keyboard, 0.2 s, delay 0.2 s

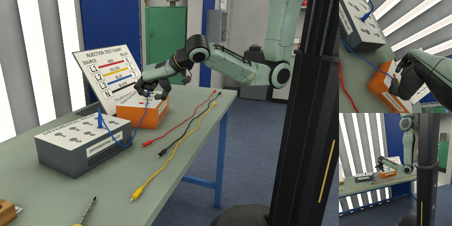R -68 273 924, -15 90 41, -97 -21 11, 11, tips 22 35 128, 24 78 130, 8 53 90, -13 48 79. Base. Camera 400, 0 34 94, 100 0 0

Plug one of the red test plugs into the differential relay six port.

> d4 f14 s35 k9 e9 x1
